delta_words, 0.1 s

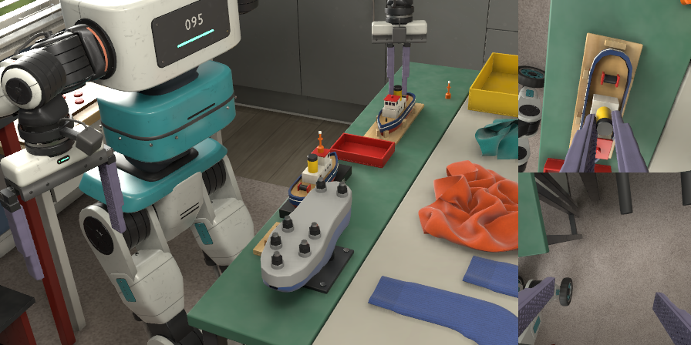R -304 593 809, 1 100 0, -71 1 -71, 128. L 290 756 1605, -3 98 -20, 99 0 -15, 20. Base. Camera 1641, -4 52 85, 100 7 0

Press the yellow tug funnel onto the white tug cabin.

R right 1 up 1 tipaway 0 L down 11 tipaway 0 close 20 B500500500
